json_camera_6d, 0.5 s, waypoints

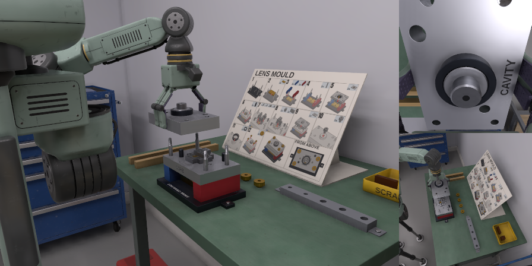R -44 -28 863, 3 97 24, -84 15 -52, 110. Base. Camera 1188, -4 -97 -24
{"arm": {"position": [-0.044, -0.028, 0.863], "rotation": [0.540, 0.190, -0.820, -0.841, 0.155, -0.518], "gripper": 0.110}, "base": [0.000, 0.000, 0.000]}

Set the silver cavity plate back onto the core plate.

{"arm": {"position": [-0.003, -0.006, 0.788], "rotation": [0.536, 0.185, -0.824, -0.844, 0.153, -0.515], "gripper": 0.100}, "base": [0.000, 0.000, 0.000]}
